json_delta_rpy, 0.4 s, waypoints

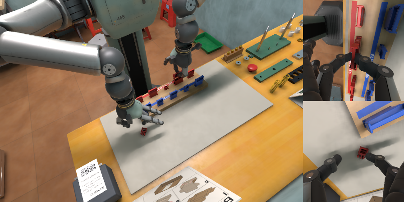R 498 -210 64, 1 1 -100, 37 93 1, 47, tips 0 -33 145, 23 103 129, 0 32 146, -23 103 129. L 391 68 101, -19 1 -98, 98 -1 -19, 0, tips 0 8 143, 23 -78 145, 0 -6 146, -23 -78 145. Base. Camera 841 -244 646, -56 20 -80, 48 87 -12

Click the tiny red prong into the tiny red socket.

{"right": {"position": {"x": 18.5, "y": 17.5, "z": -19.5}, "rotation": {"roll": -0.2, "pitch": 0.5, "yaw": -21.2}, "grip": 0.29, "thumb": {"thumb_x": 0.0, "thumb_y": 5.0, "thumb_z": 0.1}, "index": {"index_x": 0.0, "index_y": 0.0, "index_z": 0.2}, "middle": {"middle_x": 0.0, "middle_y": -4.3, "middle_z": 0.0}, "ring": {"ring_x": 0.0, "ring_y": -0.1, "ring_z": 0.1}}, "left": {"position": {"x": 0.4, "y": 0.6, "z": -0.2}, "thumb": {"thumb_x": 0.0, "thumb_y": -26.0, "thumb_z": -15.0}, "index": {"index_x": 0.0, "index_y": -0.1, "index_z": -0.1}, "middle": {"middle_x": 0.0, "middle_y": 43.0, "middle_z": -36.0}, "ring": {"ring_x": 0.0, "ring_y": 0.4, "ring_z": 0.2}}}
